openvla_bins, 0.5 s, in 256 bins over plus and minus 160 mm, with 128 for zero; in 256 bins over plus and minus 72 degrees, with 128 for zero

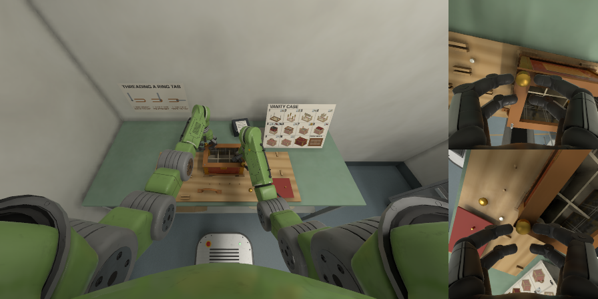R 122 76 843, 5 53 85, -56 -69 46, 28, tips 18 -22 131, 18 22 131, -18 18 130, -18 -18 130. L -107 -13 904, 2 62 79, 98 -15 10, 29, tips 18 23 131, 18 -22 131, -18 -16 130, -18 18 130. Base. Head 0 56. Camera 878, 0 -56 -83

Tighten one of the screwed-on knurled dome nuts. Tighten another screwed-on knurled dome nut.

115 123 131 128 70 41 59 128 128 127 128 127 127 128 129 129 128 128 128 138 119 133 128 69 40 61 128 128 128 128 129 128 128 127 128 128 128 128 128 128 128 128 128
